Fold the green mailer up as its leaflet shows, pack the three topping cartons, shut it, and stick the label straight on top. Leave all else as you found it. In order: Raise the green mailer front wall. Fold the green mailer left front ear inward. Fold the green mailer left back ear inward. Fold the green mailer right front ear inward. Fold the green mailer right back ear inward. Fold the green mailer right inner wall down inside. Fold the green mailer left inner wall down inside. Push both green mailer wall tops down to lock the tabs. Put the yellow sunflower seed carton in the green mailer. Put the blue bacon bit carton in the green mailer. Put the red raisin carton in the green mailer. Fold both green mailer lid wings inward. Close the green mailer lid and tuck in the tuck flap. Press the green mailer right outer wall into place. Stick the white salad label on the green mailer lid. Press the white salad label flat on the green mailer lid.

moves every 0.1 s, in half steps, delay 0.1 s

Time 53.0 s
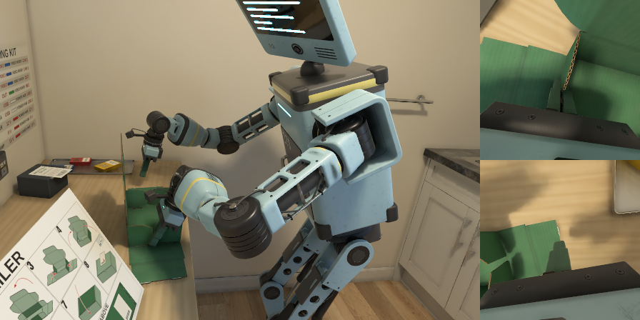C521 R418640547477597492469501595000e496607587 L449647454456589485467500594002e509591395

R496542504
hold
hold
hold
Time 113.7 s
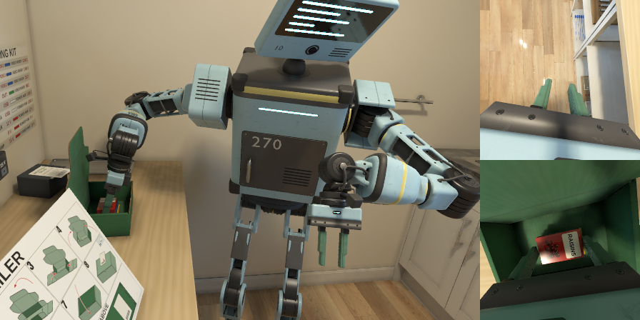C521 R406639488473596493476500597089e412575568 L562617404498587450400503509034e639579434

R507414495497492495500 L499498507504520493500
R511424491495484488500 L499498507504522493500
R513436488492478482500 L499498507504522493500
R516444485492474479500 L499498504504520493500
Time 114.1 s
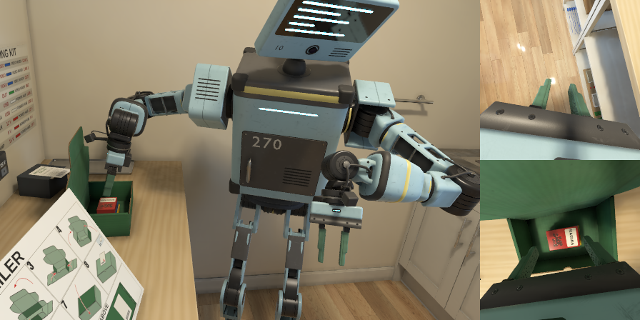C521 R408620487480597488468505595087e414576570 L562616406495589454404509527034e640577434

R515446484490472478500 L499498504504520493500
R516446482490472478500 L500496506504520493500
R516448482490472478500 L499496507504520493500
R517446481490472478500 L499496507504522493500
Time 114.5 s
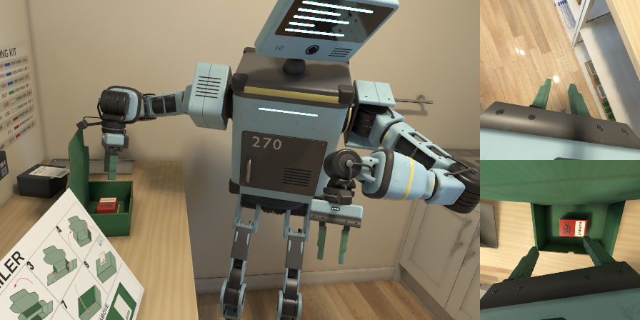C521 R412608483500598479451518585087e413577568 L562615407493590458410513542034e641575434

R516446482490472478500 L500498506504522493500
R516446482489472479500 L500498506504520493500
R517446483489472479500e485486481 L499498507504520493500
R517448483490472478500e482482476 L497496506504520493500
